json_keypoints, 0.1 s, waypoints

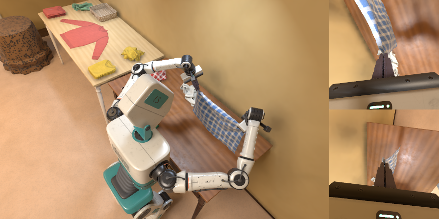R 596 -256 1116, 37 17 -91, -93 3 -37, 2. L 595 141 1117, 37 -14 -92, -86 31 -40, 2. Base. Camera -231 -515 2118, 41 49 -77, 79 -61 3
{"right": {"points": [551.3, -276.7, 1225.6, 606.0, -256.8, 1120.1, 585.8, -256.2, 1112.0]}, "left": {"points": [550.4, 157.1, 1226.6, 585.8, 144.2, 1112.1, 605.0, 137.2, 1121.0]}, "base": [0.0, 0.0, 0.000]}

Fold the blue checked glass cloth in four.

{"right": {"points": [551.2, -276.6, 1226.0, 605.1, -256.8, 1120.1, 586.5, -256.3, 1112.6]}, "left": {"points": [550.4, 157.1, 1226.7, 586.4, 144.0, 1112.5, 604.3, 137.5, 1120.8]}, "base": [0.0, 0.0, 0.001]}
